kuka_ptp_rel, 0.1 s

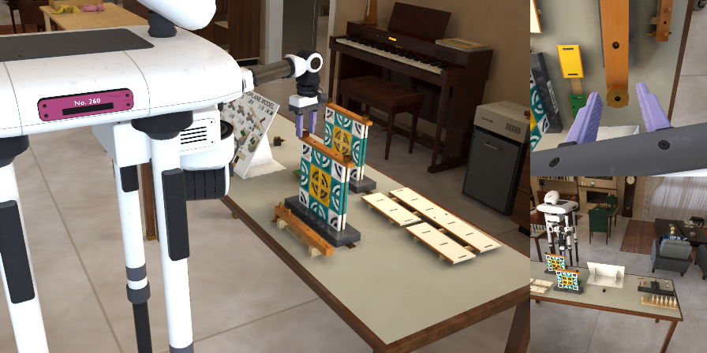R joints -71 100 85 69 83 98 80, 741 371 274, 0 0 -100, -98 -21 0, 42. Torso joints 682. Base. Camera -163 -996 883, 44 79 -43, 88 -48 2

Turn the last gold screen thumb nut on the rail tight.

PTP_REL {A1 0.06, A2 0.31, A3 -0.17, A4 -0.22, A5 -0.20, A6 0.30, A7 0.10}
